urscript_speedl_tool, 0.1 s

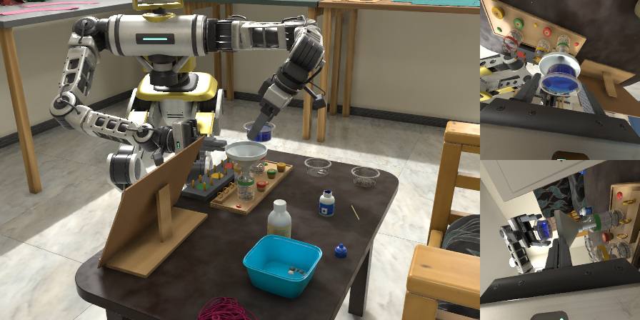R -50 445 1129, 93 -3 -37, 4 100 1, 0. L 40 387 1090, -48 86 18, -35 0 -94, 72. Base. Camera 586, 0 39 92, 100 1 0

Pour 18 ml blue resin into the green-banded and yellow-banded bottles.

speedl(in_tool([0.000, 0.000, 0.000, 0.00, 0.00, 0.00]), a=5) # right
rq_move(254) # right
speedl(in_tool([0.029, -0.004, 0.049, 0.01, 0.00, 0.03]), a=5) # left
rq_move(97) # left
set_base([0.000, 0.000, 0.00])
